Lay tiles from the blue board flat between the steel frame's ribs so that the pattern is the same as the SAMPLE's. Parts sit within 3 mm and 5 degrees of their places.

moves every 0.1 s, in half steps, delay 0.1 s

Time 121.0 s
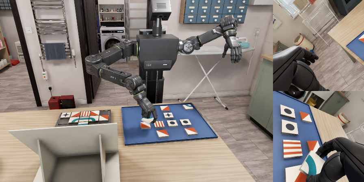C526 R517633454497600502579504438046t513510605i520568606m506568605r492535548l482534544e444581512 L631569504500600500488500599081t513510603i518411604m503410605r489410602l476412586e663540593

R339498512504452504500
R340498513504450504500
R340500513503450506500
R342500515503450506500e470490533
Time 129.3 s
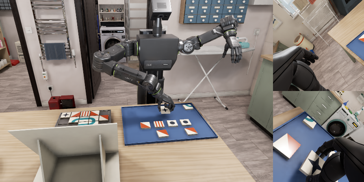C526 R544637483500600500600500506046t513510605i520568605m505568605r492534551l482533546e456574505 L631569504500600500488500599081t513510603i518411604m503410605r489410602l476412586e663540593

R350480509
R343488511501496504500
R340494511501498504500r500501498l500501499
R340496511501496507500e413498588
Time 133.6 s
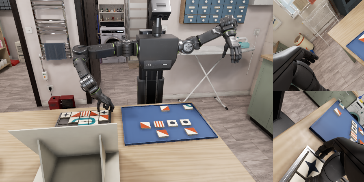C526 R460640487486599498598514512060t512503605i520575606m505575605r492535548l482534544e416574548 L631569504500600500488500599081t513510603i518411604m503410605r489410602l476412586e663540593

R602462519501502490500i500502500r500499505l500500503e507490479
R626476524501502490500r500500503e514496466
R642484525501502490500r500500502l500500501e520496452
R649490526501502490500r500500502l500500501e528496440
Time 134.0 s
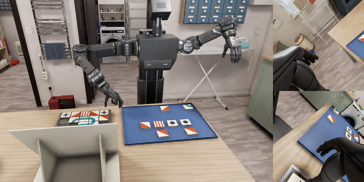C526 R473635489490599499599510512068t512499605i520580606m505579605r492534553l482534547e417573545 L631569504500600500488500599081t513510603i518411604m503410605r489410602l476412586e663540593

R653494528500502489500
R653498528501502490500l501499502
R654498529501504490500r500500501
R654500529501504490500l500500501e562498412
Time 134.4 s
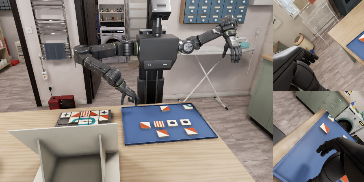C526 R500633494495600500599506510068t512499605i520580606m505579605r492534555l482533549e425573532 L631569504500600500488500599081t513510603i518411604m503410605r489410602l476412586e663540593

R654500529l500500501e576494406
R654502529499502493500
R653506528500502494500
R643512526500502494500
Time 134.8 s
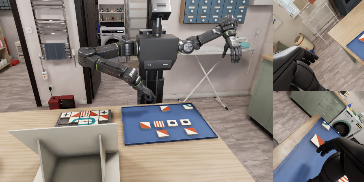C526 R525634498498600500600502509068t512499605i520580606m505579605r492534556l482533550e438572517 L631569504500600500488500599081t513510603i518411604m503410605r489410602l476412586e663540593

R629520524
R599534519499502496500e587512446
R572544515e572520462
R541538510
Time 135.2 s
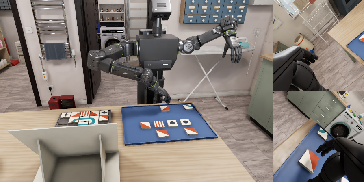C526 R544637501499600501600501508068t512499605i520580606m505579605r492534556l482533550e450573508 L631569504500600500488500599081t513510603i518411604m503410605r489410602l476412586e663540593

hold
hold
hold
hold
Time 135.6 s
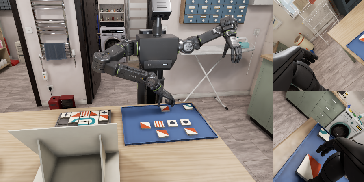C526 R549641502500600500600500508068t512499605i520580606m505579605r492534556l482533550e456575505 L631569504500600500488500599081t513510603i518411604m503410605r489410602l476412586e663540593

R499500501
hold
hold
R496500501
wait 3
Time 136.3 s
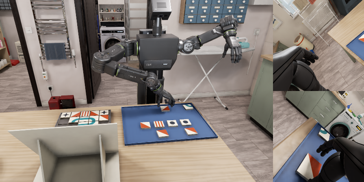C526 R549642502500600500600500508068t512499605i520580606m505579605r492534556l482533550e455575505 L631569504500600500488500599081t513510603i518411604m503410605r489410602l476412586e663540593

hold
R500514503t500505500i500495500m500494500
R501528501500502500500t500510500i500490500m500489500
R501532501t500511500i500489500m500489500
R500524500t500509500i500495500m500495500
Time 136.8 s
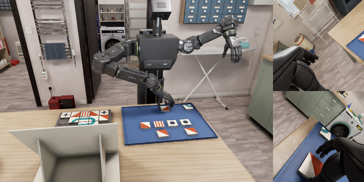C526 R549644502500600500600500507055t513505605i520573606m505572605r492534556l482533550e456577505 L631569504500600500488500599081t513510603i518411604m503410605r489410602l476412586e663540593

Rt500503500i500496500m500497500
Rt500501500i500499500
Rt500505500i500497500m500496500r500500499l500500499
Rt501510499i499496499m500494499r500500497l501500498
Rt501511499i499495499m500494499
Rt501512499i499494500m500492499l501500498
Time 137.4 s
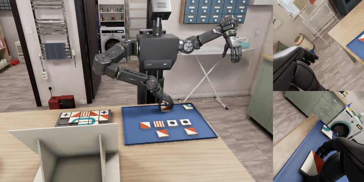C526 R549646502500600500600500507046t513509605i520568605m505568605r492534554l482533549e456578505 L631569504500600500488500599081t513510603i518411604m503410605r489410602l476412586e663540593

R497488503t500512499i500493500r500500498l500500498
R494472500r500500498
R479450493r500500498l500500498
R458436483500498500500
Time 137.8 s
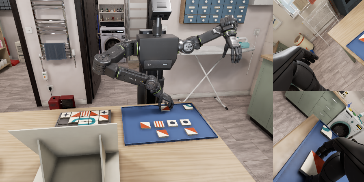C526 R549645502500600500600500507046t513509605i520568606m505567606r492534552l482533547e456578505 L631569504500600500488500599081t513510603i518411604m503410605r489410602l476412586e663540593

R426440469r500500498l500501498
R398454455
R375470444500498503500e414490558
R360482437t501513498r500501498l500501498e417496564
